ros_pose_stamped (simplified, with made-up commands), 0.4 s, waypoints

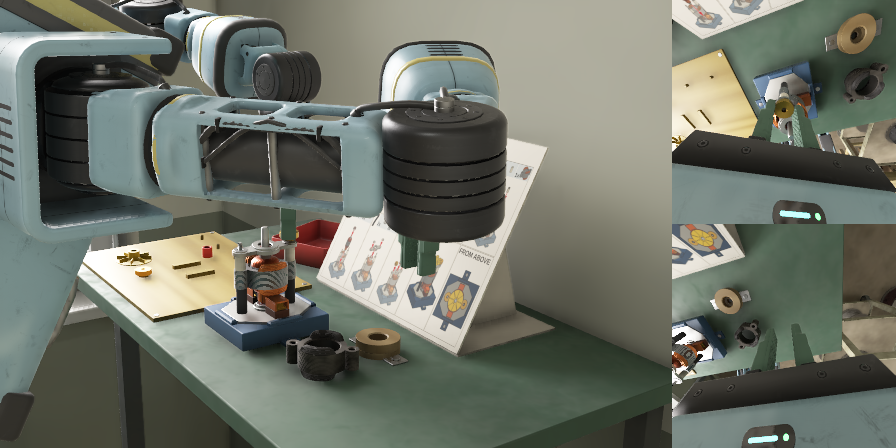R 414 -320 162, 0 0 -100, -11 -99 0, 22. L 433 -39 134, 0 0 -100, -58 -82 0, 25. Base. Camera -297 -1055 500, 60 75 -28, 78 -63 0
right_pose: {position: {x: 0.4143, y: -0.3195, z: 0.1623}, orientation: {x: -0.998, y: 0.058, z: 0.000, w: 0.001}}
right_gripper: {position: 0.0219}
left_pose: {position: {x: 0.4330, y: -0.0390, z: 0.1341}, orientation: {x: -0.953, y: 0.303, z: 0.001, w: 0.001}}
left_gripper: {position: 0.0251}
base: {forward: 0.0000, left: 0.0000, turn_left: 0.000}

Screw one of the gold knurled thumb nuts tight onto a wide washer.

right_pose: {position: {x: 0.4145, y: -0.3197, z: 0.1623}, orientation: {x: -0.998, y: 0.058, z: 0.000, w: 0.001}}
left_pose: {position: {x: 0.4328, y: -0.0395, z: 0.1341}, orientation: {x: -0.722, y: 0.692, z: 0.000, w: 0.001}}
left_gripper: {position: 0.0147}
base: {forward: 0.0000, left: -0.0001, turn_left: 0.000}
